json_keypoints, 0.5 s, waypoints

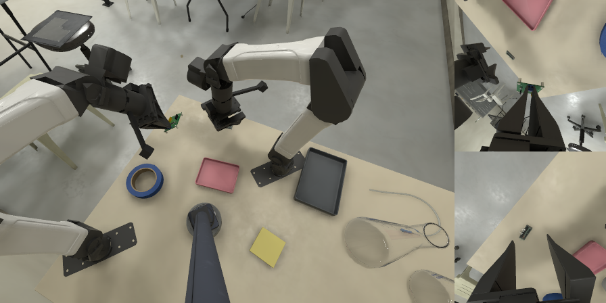R 272 -222 80, 7 -3 -100, -99 -11 -7, 60. L 269 -1 155, 21 -54 -82, 28 83 -48, 9. Camera -102 -26 626, 42 -19 -89, -41 -91 0
{"right": {"points": [264.2, -218.9, 199.9, 312.1, -218.0, 82.8, 232.8, -226.9, 77.6]}, "left": {"points": [243.9, 63.0, 253.0, 272.5, 10.7, 147.9, 264.5, -13.4, 161.7]}}

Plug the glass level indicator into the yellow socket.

{"right": {"points": [270.0, -198.4, 177.2, 311.5, -175.3, 59.9, 250.6, -227.6, 55.6]}, "left": {"points": [243.9, 63.0, 252.9, 271.8, 8.7, 149.0, 265.2, -11.4, 160.5]}}
